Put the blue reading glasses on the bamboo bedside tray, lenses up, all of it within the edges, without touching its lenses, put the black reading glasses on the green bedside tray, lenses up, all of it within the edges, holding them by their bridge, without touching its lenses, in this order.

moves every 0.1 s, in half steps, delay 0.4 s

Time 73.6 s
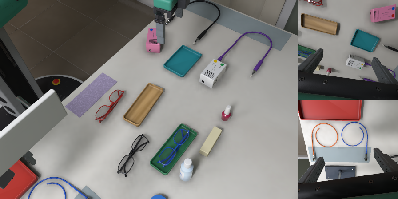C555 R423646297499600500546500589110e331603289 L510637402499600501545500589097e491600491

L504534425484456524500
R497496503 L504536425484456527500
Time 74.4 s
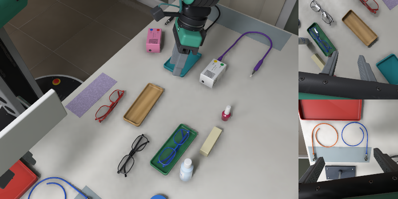C555 R423646297499600500546500589110e331603289 L512650374473593475488523597044e487612473

L500548433484454524500
L501550441484456524500
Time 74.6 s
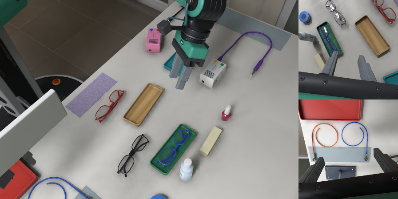C555 R423646297499600500546500589110e331603289 L513655366469588465470526592044e486616468

L499548448486460523500
L497544463489470518500
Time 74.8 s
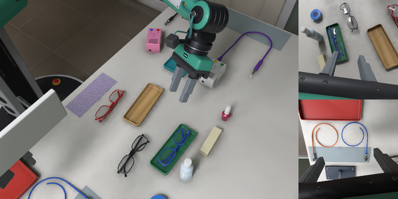C555 R423646296499600500546500589110e331603289 L513660358466583455453527584044e483620463

L496534477492482509500
L496520490495490504500
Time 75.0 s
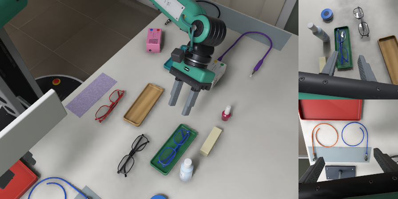C555 R423646296499600500546500589110e331603289 L513666351468577445437526573044e481625460

hold
hold
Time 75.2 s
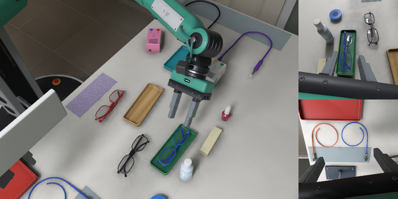C555 R423646297499600500546500589110e331603289 L513671345469572437426523563044e479630458

hold
R500498503
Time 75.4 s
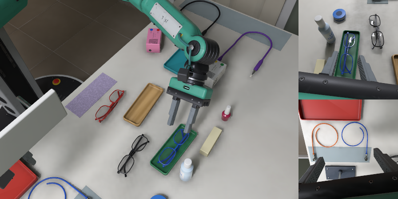C555 R423646296499600500546500589110e331603289 L513675343471569434422522558044e478633457

hold
L497496505
